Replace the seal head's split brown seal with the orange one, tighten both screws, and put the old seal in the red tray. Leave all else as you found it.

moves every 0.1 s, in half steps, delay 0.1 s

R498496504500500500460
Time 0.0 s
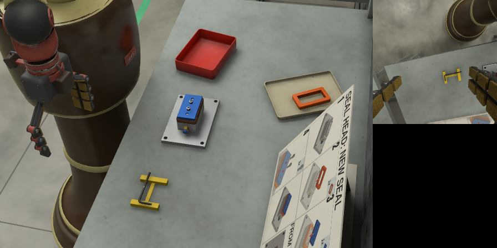C545 R422702448500600501542499591132e412555518

R506506506500488500460
R518522508500468500460
R533540511500448500500
R541550513498436499500
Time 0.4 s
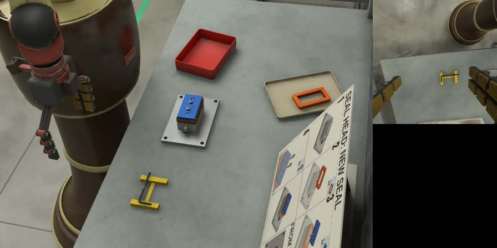C545 R425706449500600501526499597131e413557517

R544554515498430499460
R543554517498428499460
R543554517499428497460
R543554517501428498460
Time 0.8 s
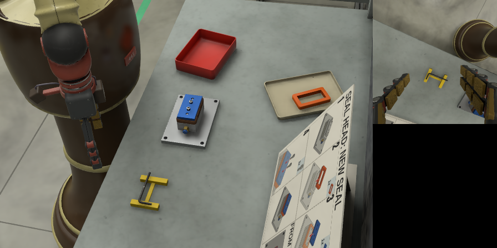C545 R435718452499600501472499596101e419562511

R544556515498428499460
R543560517498428499460
R544564515499428497460
R544568515499428497460
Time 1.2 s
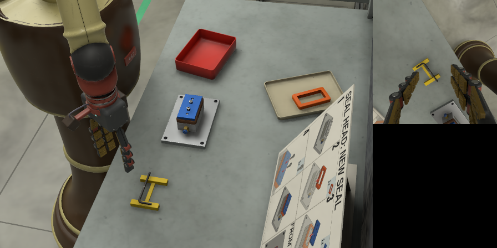C545 R445732454499600501426499567064e426571505

R538576514498438499460
R530580512498452499464
R518572510500470500500
R508552507499484497500
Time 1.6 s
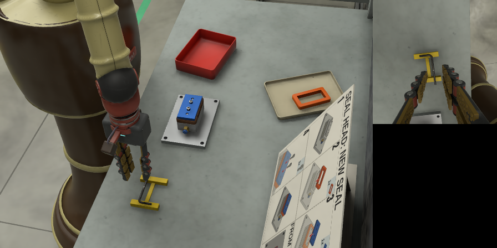C545 R453750457499600501405499530028e435583497

R503526504499494497500
hold
R499496502498500499500
hold
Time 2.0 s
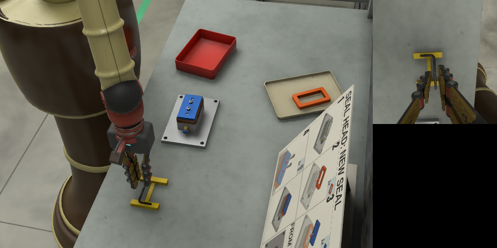C545 R453755457500600501403500525015e437589494

R499498502
hold
hold
R498494504
hold
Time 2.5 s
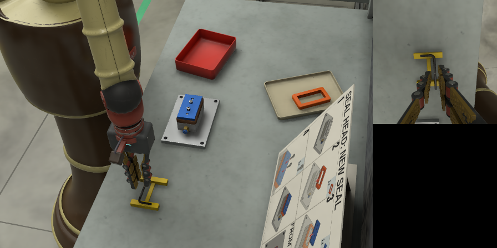C545 R453755457500600501403500525015e437589494

hold
hold
R497518501
R498538499
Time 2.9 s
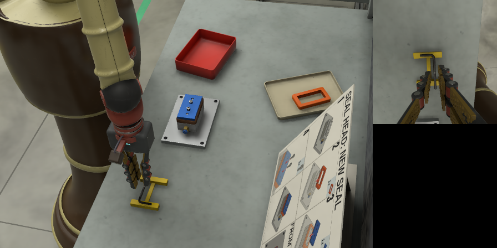C545 R453755457500600501403500525015e437589494

R498542499499500502500
R500528500
R500512504498500499500
hold
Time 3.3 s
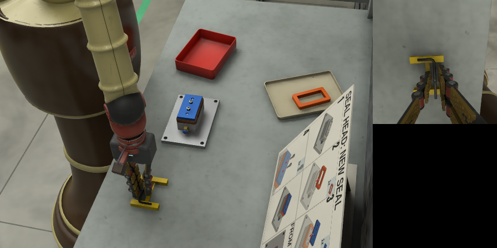C545 R453763457499600501403499525015e438596491

R498496504
R499496502500500500485
R499498502
hold
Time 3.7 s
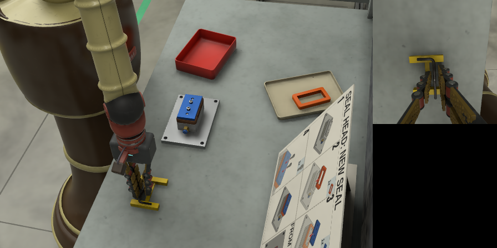C545 R453764457500600500403500525015e438596490

hold
hold
hold
hold
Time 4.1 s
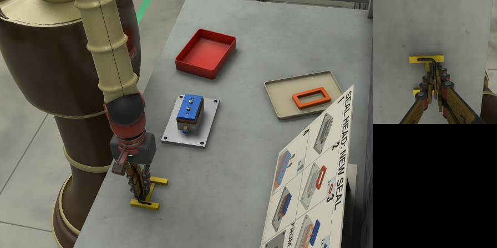C545 R453764457500600500403500525005e438596490

hold
R499496502
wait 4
R498494504
hold
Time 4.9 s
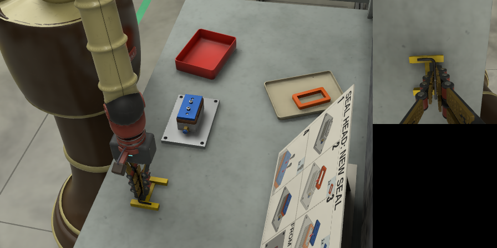C545 R453764457500600500403500525004e438596490

hold
hold
R501470503
R501450503
R499472502
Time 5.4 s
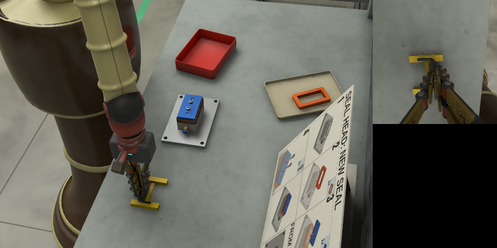C545 R453762457500600501403500525004e438594491

R495514504500500500500
R497530501
R500522500500500500514
R499508502498500499509
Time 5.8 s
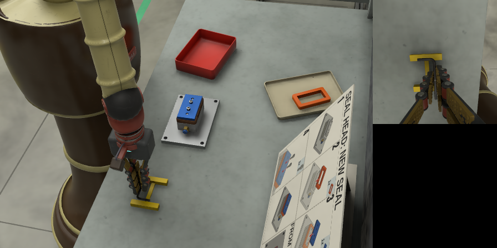C545 R453762457500600500403500525004e438594491

hold
hold
hold
hold
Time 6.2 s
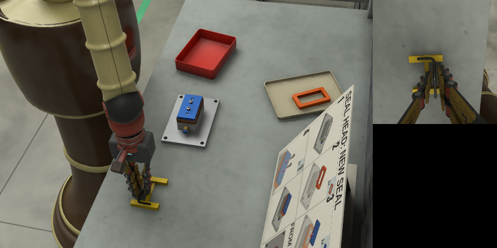C545 R453763457500600500403500525014e438595491

hold
hold
hold
R501476503
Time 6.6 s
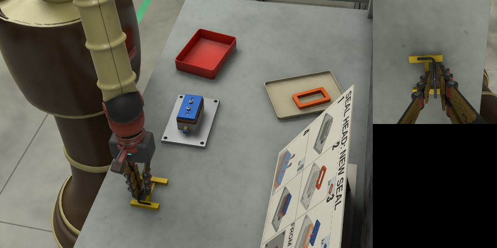C545 R453763457500600500403500525015e438595491

R501458503
R502456501
R498468504502500501500
R500480500
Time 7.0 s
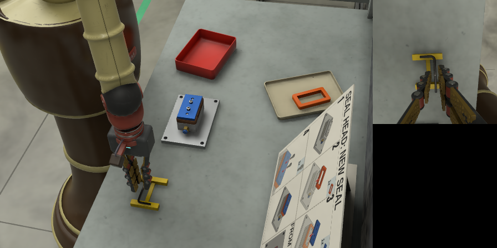C545 R453758457500600500403500525015e437590494

hold
hold
hold
R496518503
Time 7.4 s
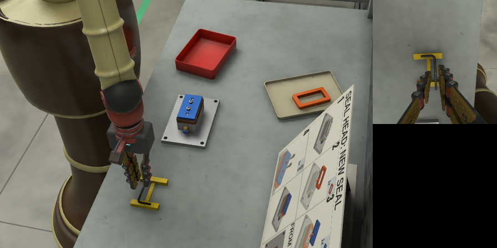C545 R453755457500600500403500525015e437589494

R496538503
R496540503
R500528500
R499514502
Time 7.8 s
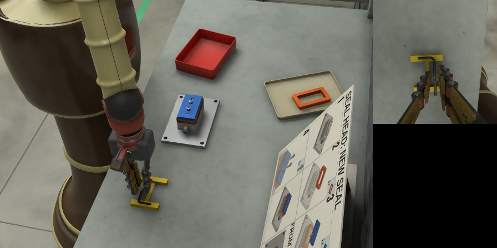C545 R453762457500600501403499525015e438594491

hold
hold
R498496504498500499485
hold
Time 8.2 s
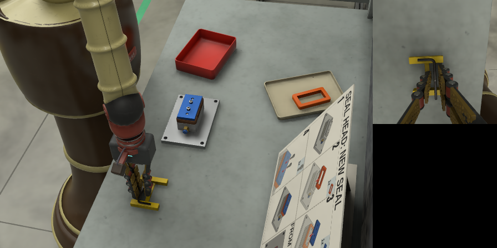C545 R453764457500600500403500525015e438596490

hold
hold
hold
hold
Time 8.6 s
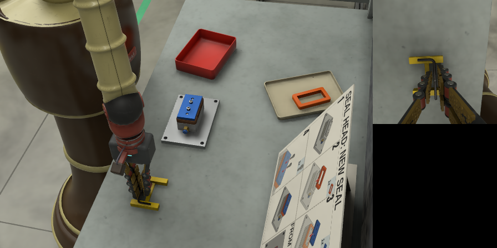C545 R453764456500600500403500525008e438596491

hold
hold
hold
hold
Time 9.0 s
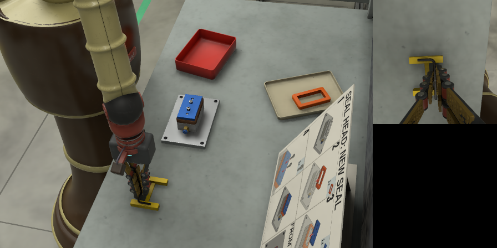C545 R453764457500600500403500525004e438596491

R494486506504500514500
R486474508508500532500
R477476508510500544500
R470484509512500550500
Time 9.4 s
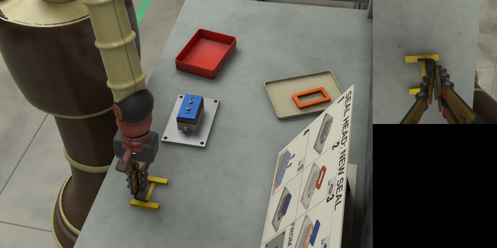C545 R451761458486599504404485525004e441595492

R467488510512500552500
R467486507511500554500
R470488509510500549500
R477494508509500542500
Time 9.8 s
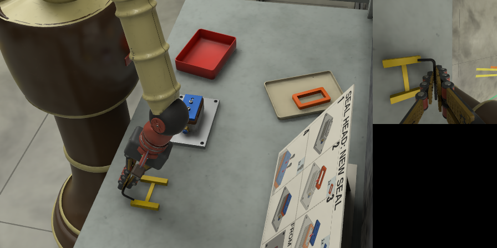C545 R445759459454588512415453522004e452604491

R491506504506498526500
R504514502
R512506500
R515492497497500496500
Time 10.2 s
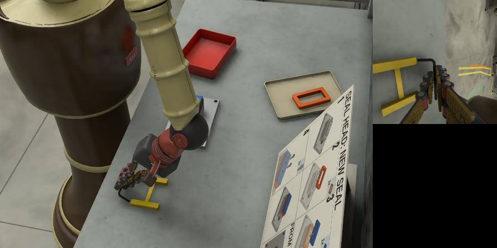C545 R443761459438577516426436519004e458614489

R514484499497500489500
R514484499495500484500
R509488500494500481500
R504492500494500478500
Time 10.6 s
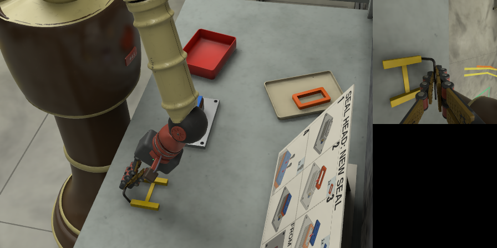C545 R446759459444582514421442521004e458610491

R503492499493500476500
R504492500494500474500
R504492500493500471500
R504492500491500470500
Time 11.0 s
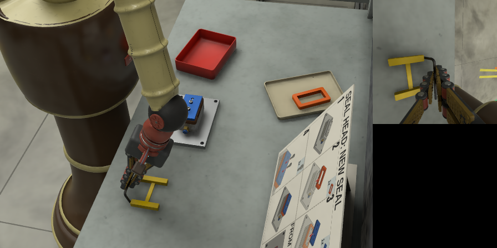C545 R447758458460591510412459523004e451602492

R502492501492500473500
R499494502493498476500
R500496504495498472500
R501496503494500469500
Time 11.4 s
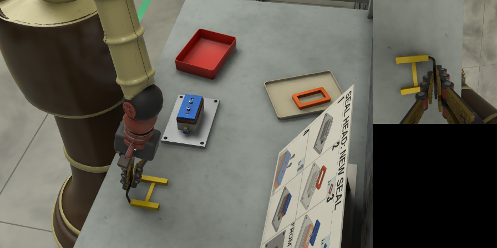C545 R447758458479598504405479524004e444594493

R499494502492500473500
R498492504494500478500
R498476504496500486500
R496458503498500492500
